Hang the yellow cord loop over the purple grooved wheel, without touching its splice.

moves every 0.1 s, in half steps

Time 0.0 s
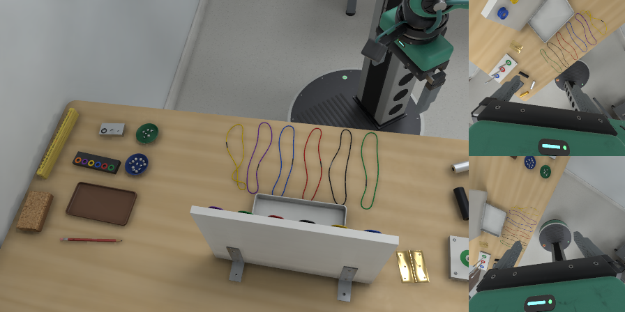C560 R455645440500600499455500589110e456586533 L552654370500600499455501589110e644610370

R502498504 L502498504
L493502510500502500500
L476510520500506500485
L461522531500510500500
L448528540500512500500e443476477
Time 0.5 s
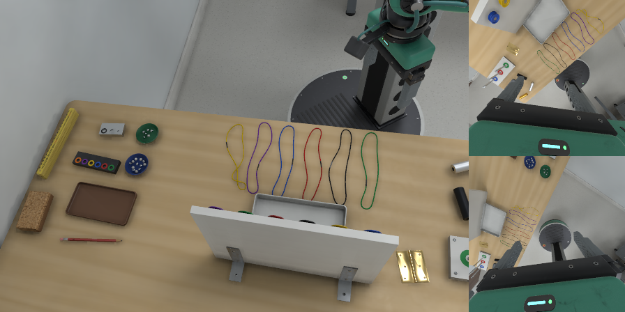C560 R455645440500600500455500589110e456586533 L546657374500600499460501592095e639612366

L439532546500514500485e436430494
R501498506 L432536553499516502500e418408502
L426542558499518502485e403418499
L421546557501518503500e389430499
L420552556502518501486
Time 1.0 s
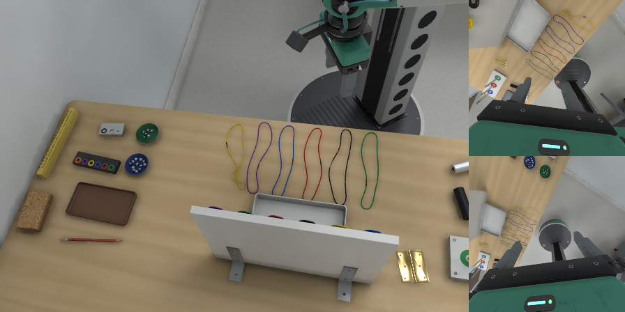C560 R455645440500600500455500589110e456586533 L527669387501600499474501597055e617592366

L421552555502520501500
L422554556501520503485
L422556556501520503500
L425560555501520503485e370498505
L426564554501520503500e379534489
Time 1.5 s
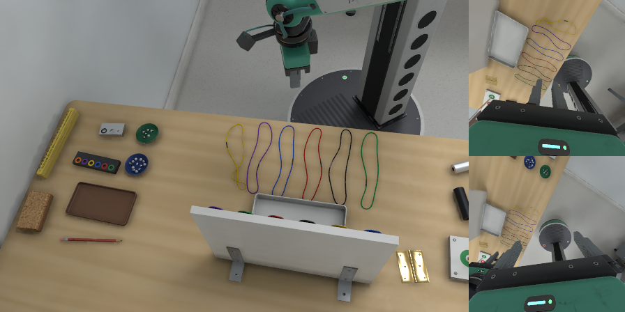C560 R455645440500600500455500589110e456586533 L506684401501600499492501600021e583584367

L427566552501518503500e385556483
L430570549502518501500e385550498
L433572548501520503500e387546509
L435574548499520502500e392560508
L438578544499520502500e398566510
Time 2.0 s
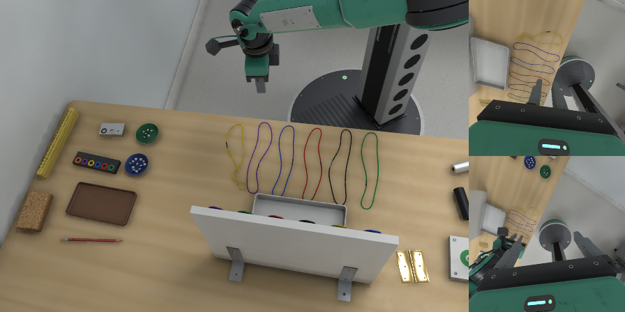C560 R455645440500600500455500589110e456586533 L488703413501600500509500600021e554597366

L443584541499520502500e412586505
L461562529501514503500e443580497
L484530513
L496502502501502503500
hold
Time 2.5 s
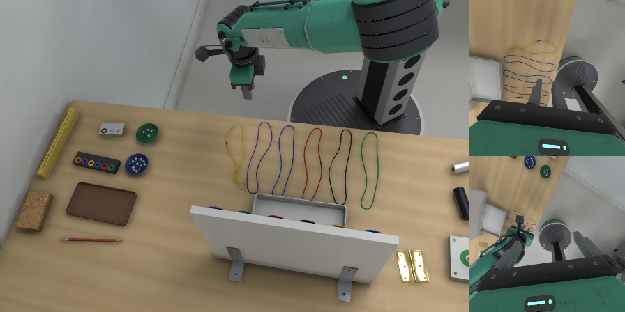C560 R455645440500600500455500589110e456586533 L481714417500600500517500598021e542610366

L502498501
hold
L503498492497500501500
L508492479496500499500
L515486461493498500500
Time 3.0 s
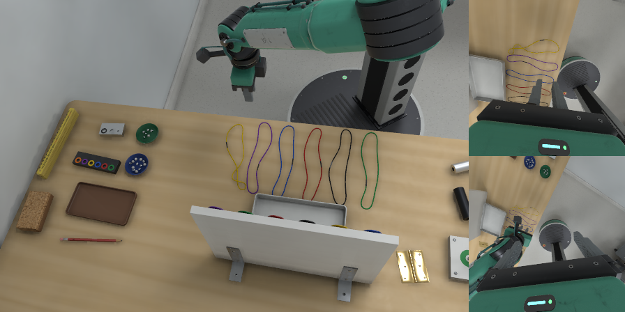C560 R455646440500600500455500589110e456586533 L482713414500600498517502598021e544609366

L522480444490496500500
L531476427487496501500
L539472412486494500500e560474483
L548470402484492499500e570472483
L559466397484492499500e580474483
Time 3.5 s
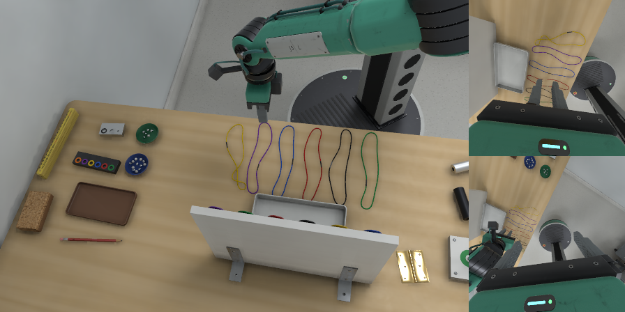C560 R455646440500600500455500589110e456586533 L490708395500599488513512598021e559604361

L572464396485490497500e591478481
L582464399486490495500e600484482
L592470403486490495500e605494485
L599476413489490495500e611504487
L603484428492490494500e614516489
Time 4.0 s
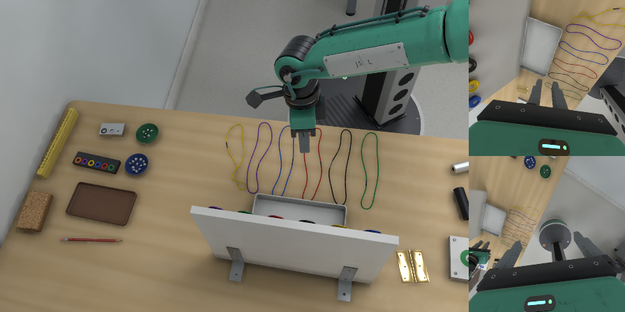C560 R455645440500600500455500589110e456586533 L514700367505597477504523597021e587601357

L604492445496492495500e612528493
L599504462502494494500e608542495
L591512481503498495500e599552498
L583522497506500495500e590562499
L569530513508504496500e576576499
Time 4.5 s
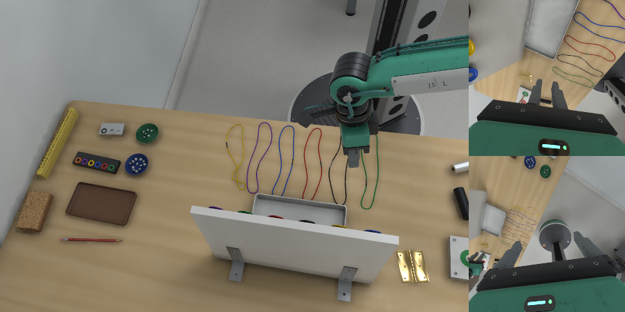C560 R455645440500600500455500589110e456586533 L538703360509598480502519598021e617614356

L554536528511506498500e565584501
L539538539513510499500e552586502
L525538549512512501500e538588502
L513536555512516501500e524590500
L503532558513518502500e515596503
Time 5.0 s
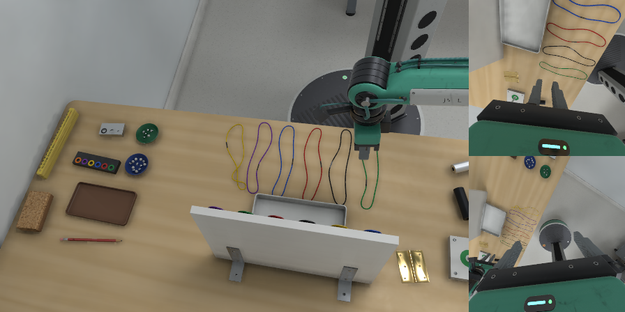C560 R455645440500600500455500589110e456586533 L545713371506599490513509599021e629636356

Re499504494 L495528560512518504500e508594503
L488522560509518504500e496588502
L484514555507518505500
L484514552507518505500
L484510545507516505500e483558503
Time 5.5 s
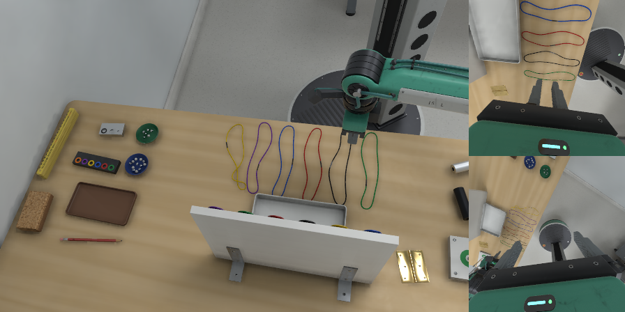C560 R455646440500600500455500589110e456586533 L541719384502600498528502596021e629656357

L485506539505514503500e483542500
L489502529503510502500
L492500519502506501500
L498500510
hold
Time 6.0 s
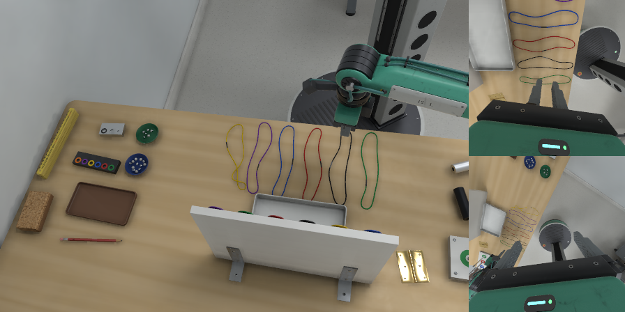C560 R455645440500600500455500589110e456586533 L538720389500600500534500594021e626664357

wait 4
L502496504
hold
hold
hold
L485502511
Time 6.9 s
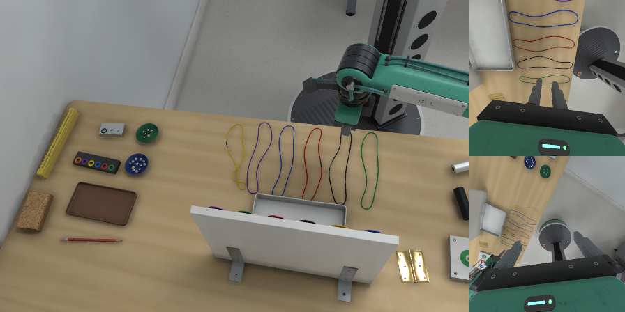C560 R455645440500600500455500589110e456586533 L539720389500600500534500594021e626664357

L465506522
L444512532500502500500
L429516539
L418518548e397590516
L413520552e386550506
